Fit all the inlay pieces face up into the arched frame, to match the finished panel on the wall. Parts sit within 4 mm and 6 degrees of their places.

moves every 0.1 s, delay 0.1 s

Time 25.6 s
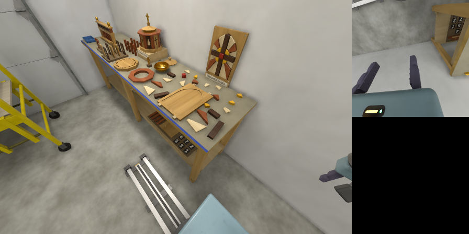C549 R602597273499600500432500573072e554519214 E548549

hold
B500502500
B500506500
B500512500
B500519500
B500525500
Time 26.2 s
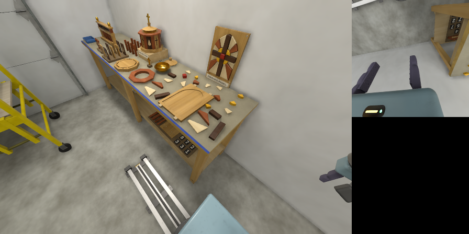C549 R602597273499600500432500573072e554519214 E548549

B500531500
B501536500
B501541499
B500547499
B500551500
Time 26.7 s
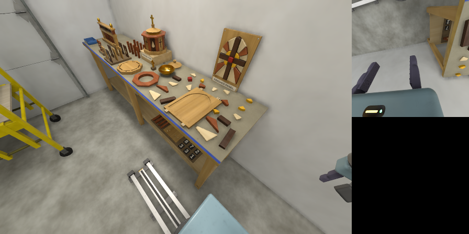C549 R602597273499600500432500573072e556519212 E548549

B500555500
B501558500
B501562499
B500566499
B500568499
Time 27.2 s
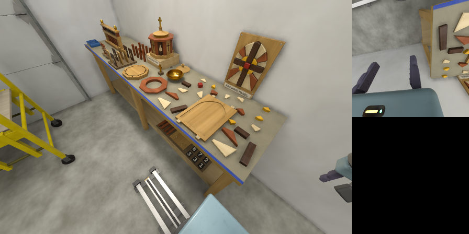C549 R602597273499600500432500573072e557519211 E548549

B500568500
B501568500
B501570500
B500571499
B500570499
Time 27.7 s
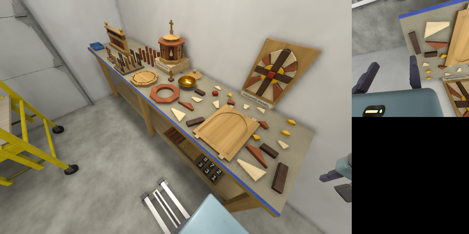C549 R602597273499600500432500573072e554519214 E548549

B500568500
B500568500
B500566499
B500563499
B501559500
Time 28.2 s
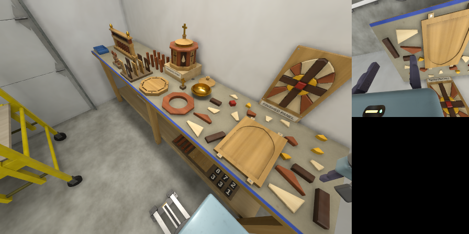C549 R602597273499600500432500573072e554519214 E548549

B501555500
B500552500
B499547500
B500543499
B501538499
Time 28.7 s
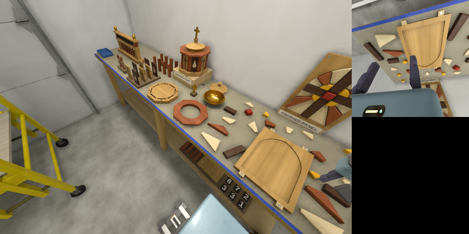C549 R602597273499600500432500573072e556519212 E548549

B500533500
B499526500
B500520500
B501515500
B500509500
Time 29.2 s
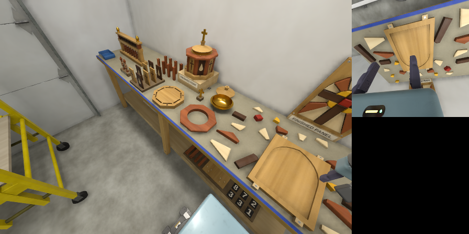C549 R602597273499600500432500573072e555519213 E548549

hold
hold
hold
hold
hold
hold
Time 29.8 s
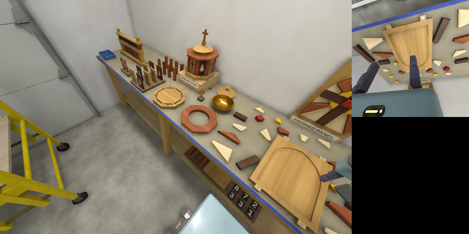C549 R602597273499600500432500573072e554519214 E548549

E490499
E467498
E435496
E402495
E376493
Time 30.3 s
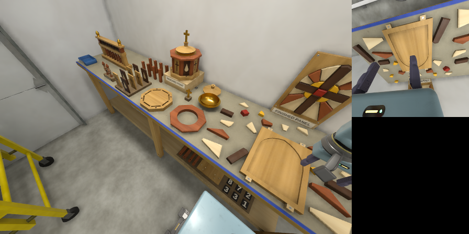C549 R593597290499600500420500561072e556519223 E538548

E359492
E351491
E357492
E373493
E399494
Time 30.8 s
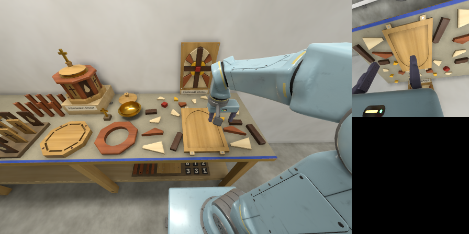C546 R527598338500600499401500490072e546520264 E495546

E434496
hold
hold
hold
hold
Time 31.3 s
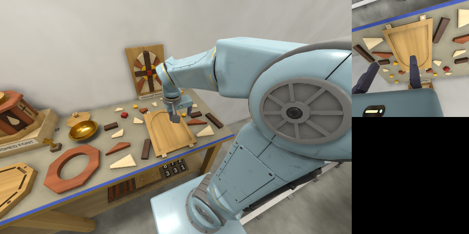C545 R495598341500600499408500461072e534520276 E478545

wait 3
R498502502
R496506503500498500495
R489515498500493500500
R480525490500485500500
R467533481500474500500
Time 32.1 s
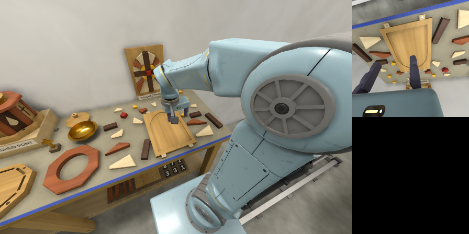C545 R491603341500600499411500454067e531520279 E478545

R455538475500464500500
R445540471500458500500
R440540470501455500500
R439540470501454501500
R441539471500455501500
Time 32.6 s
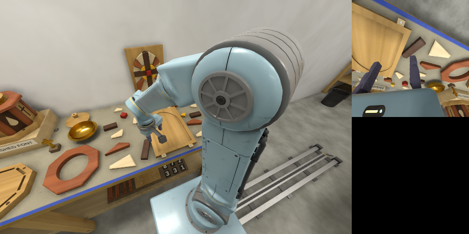C545 R467622328501600500457500410067e516522286 E478545

R443539473500457500500
R446540475500460500500
R459537481500469501500
R474532488500480501500
R487521494500490501500
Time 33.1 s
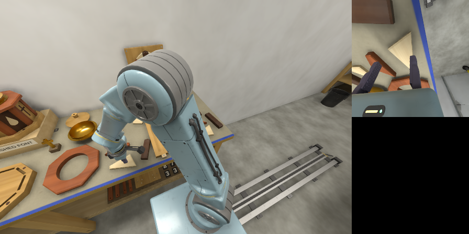C545 R438644314501600500533500406067e486532296 E478545

R494511498
R499504500
R500502500500500500500
hold
hold
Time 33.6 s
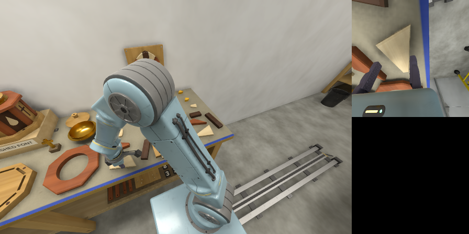C545 R436649313500600500539500408067e483534297 E478545

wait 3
R498501499
R497504498
R497507498
R498508499
R499510499
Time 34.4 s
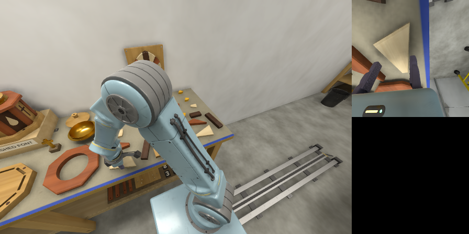C545 R435651312500600500539500408067e481535298 E478545

R499512499
R500510500
R500506500500500500482
hold
hold
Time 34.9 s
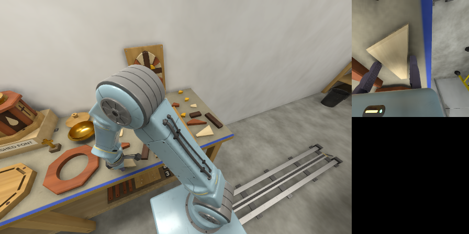C545 R434656312500600500539500408061e478537299 E478545

hold
R500499501
R500496501500501500500
R502491501500502500495
R506482505500507500500
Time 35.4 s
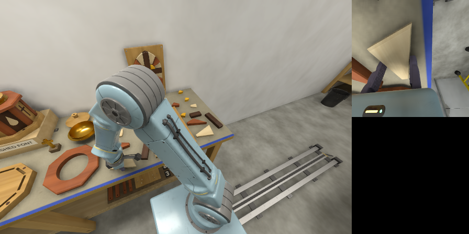C545 R434654312500600500538500407053e480536298 E478545

R512475510500514500500
R521477518500524500500
R529483525500534500500
R533492529500540500500e516492497
R536497532500543500500e512495499
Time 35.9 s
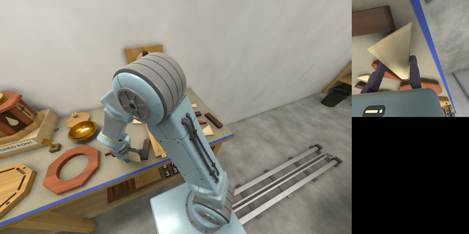C545 R443645319500600500504500400053e489531296 E478545

R536500531500542500500
R537500532500543500500
R536500531500543500500
R536501532500543500500
R535502531500541499500
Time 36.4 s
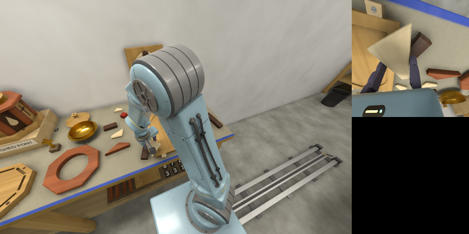C545 R463644337499600500429499430053e496529298 E478545

R532504527500537499500
R524507521501529500500
R516508514501519500500
R508507507500509500500
R503504503500503500500
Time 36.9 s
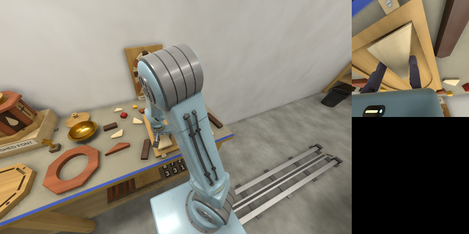C545 R477647349500600500401500483053e496530304 E478545

R500502500
hold
hold
hold
hold
hold
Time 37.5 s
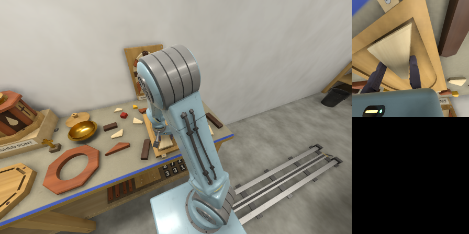C545 R478648350500600500401500486053e495531305 E478545

hold
R499502500499500499500
R499506500
R499509500
R500510500500499500500
R500507500
R500504499
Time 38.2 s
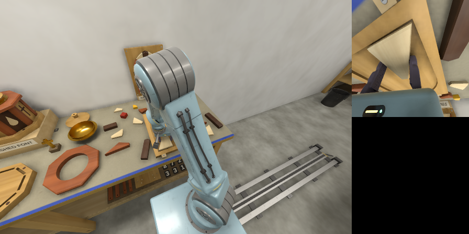C545 R477651350501600499401501485053e493533308 E478545

hold
R499501498500500500510
R499500499500500500507
hold
R500500500
